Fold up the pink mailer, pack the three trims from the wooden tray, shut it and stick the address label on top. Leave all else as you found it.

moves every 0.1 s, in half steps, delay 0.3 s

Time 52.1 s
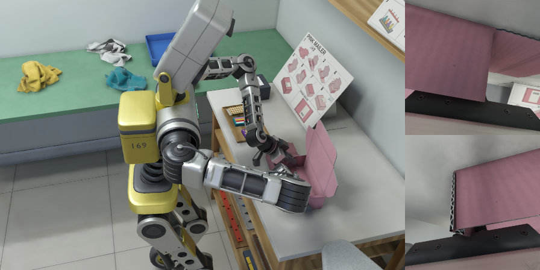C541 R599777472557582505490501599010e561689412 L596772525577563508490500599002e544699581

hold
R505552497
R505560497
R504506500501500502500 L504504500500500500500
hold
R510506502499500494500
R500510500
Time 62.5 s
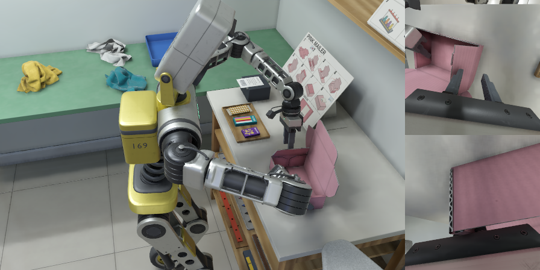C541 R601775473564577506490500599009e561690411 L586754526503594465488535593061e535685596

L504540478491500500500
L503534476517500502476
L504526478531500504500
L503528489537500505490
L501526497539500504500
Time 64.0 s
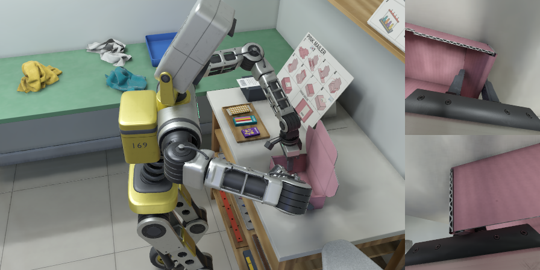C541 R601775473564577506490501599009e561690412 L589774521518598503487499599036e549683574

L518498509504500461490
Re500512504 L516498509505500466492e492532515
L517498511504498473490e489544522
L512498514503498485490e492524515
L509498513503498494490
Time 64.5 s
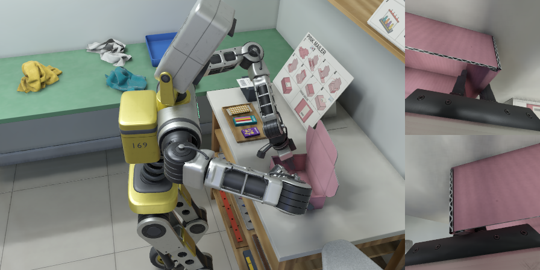C541 R601775472564577506490501600009e561690412 L593774523551586506488500599023e548686576

L508498511504496498491
L506498508504496498493
L507498505502498499495
L506498503502498499495
L506498503502496499495
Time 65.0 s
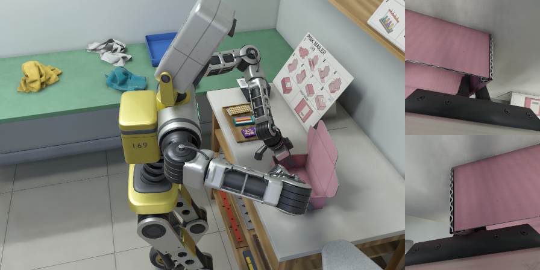C541 R601775472564577505491501600009e561690412 L594773525559580506488501599010e547688579

L506498503502496499495
hold
L508500502502498499508
L516506505503500494500
L526512507506502490500
L523514510512500489500
L516514514519498490510
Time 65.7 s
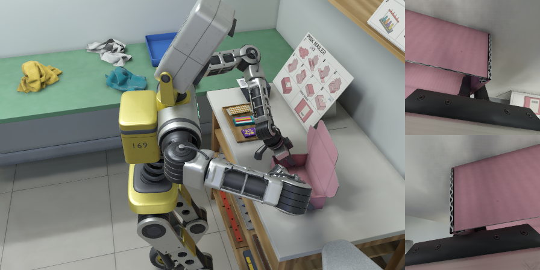C541 R601775473564577506491500600009e561690412 L594773525560580506489500599009e547688579

L508518516520498494506e505522484
L504522512512500498500e502524490
L502530512507498501500e502520490
L502538512
L502544512
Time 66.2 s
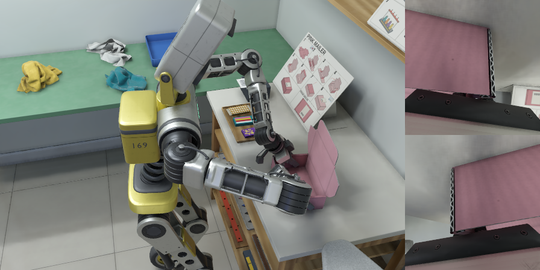C541 R601775473564577505491500600009e561690412 L597774526566574513491490599018e548692576

L502546512e497536495
L503544514505496497503e495542496
Le498536492
L505542513
hold
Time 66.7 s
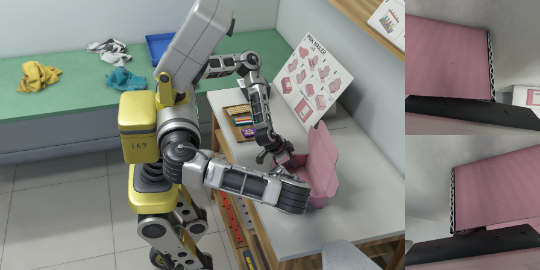C541 R601775473564577506491500600009e561690412 L597775526565575513492490599019e547694577

hold
hold
hold
R497508499499498498513 L505522504499498494500
R497500499 L504504500492498498500
R497484499 L504486498488498499500
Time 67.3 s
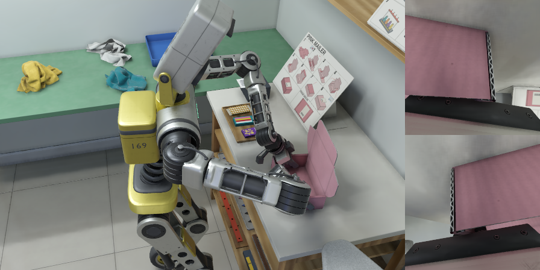C541 R601775473564577506491500600009e561690412 L597776526563576514491489599021e547694577

R497460499 L503464496489498501500
R491432500 L493434495493498499500e494456519
R486416499 L485416501e493444522
R484430495 L477422521
R488454490503502501500 L472440546500500500500
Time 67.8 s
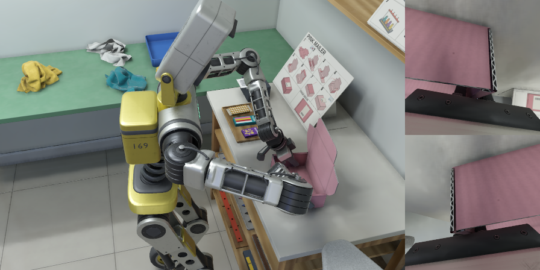C541 R601769472564576506490501600022e560685409 L597770526560579508490498600021e545688581

R492476477510512511500 L464468569
R493486465518522522500 L455490582e438486576
R492490459525528530500 L451500587e428492577
R492494459529532534492 L452502589501500502540e416504576
R493494461530534536500 L450504590498498505540e400518576
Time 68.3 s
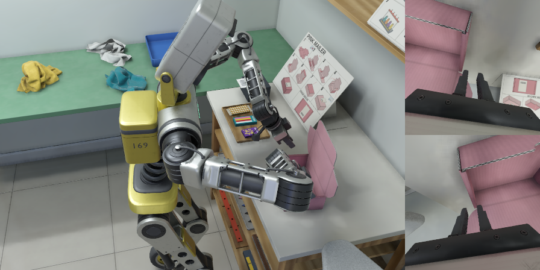C541 R597755468561579506496495600022e556677401 L588755537561579507490498600021e534679597

R493494461529534534500 L448504591498496513531e392520566
R497494461529534534500 L447504592498492522500e393508554
R504492464530534536500 L446504590494490528500e398508538
R511492469530532536500 L445506588494490531500
R519490476529532534500 L443506589494490532500
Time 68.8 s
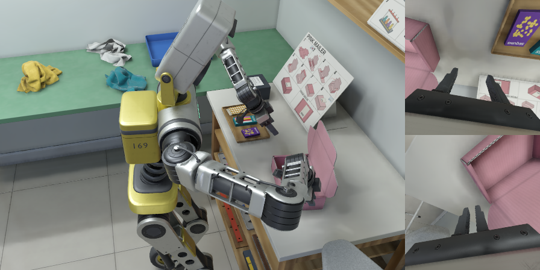C541 R595753458536592515532473591014e547676387 L574755561555583507488499599065e507682616

R526490481529534534500 L443504589494490532500
R531492486530534536500 L443504589492490532500
R535492493530534536500 L445506588492490532500
R538492498529532534500 L447512587494490532500
R540494506529532534500 L457528586494490532500
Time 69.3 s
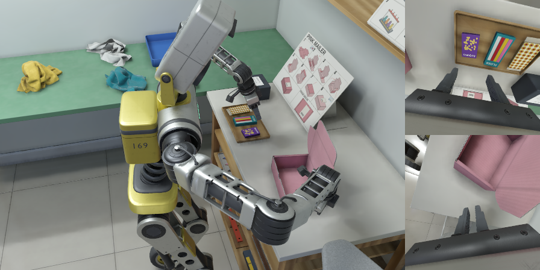C541 R600750450512593534567467566014e544680384 L558756585529596505479501598065e482685621

R540494511530534536500 L469542582494492531500
R540494515530534536500 L484544567497496520500
R541494517529534534500 L492536549
R541494521528532531500 L496520527
R536496526523526526500
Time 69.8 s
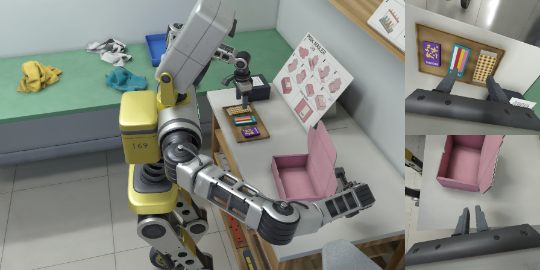C541 R611748451496581558593481533014e550687391 L547762608501600499470501595065e479686621

R526498532513516516500
R514500535
R506500524
hold
hold
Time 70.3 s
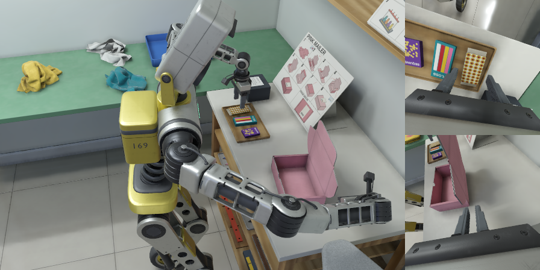C541 R620747459494567574600500509014e556693401 L546766613500600500470500595065e479686621

R499500498
L500502500
L502518499
L503548501
L504556503
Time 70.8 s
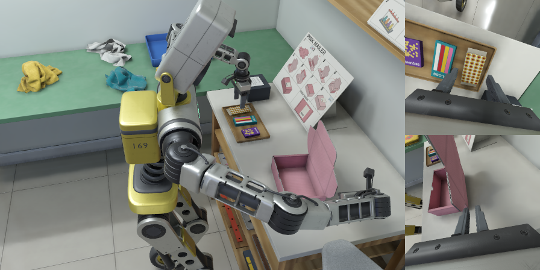C541 R620747461494568573600499509014e556693401 L546766613500600500470500595065e479686621

L501540502
L500516500
hold
L500502500
L500502500500500500489
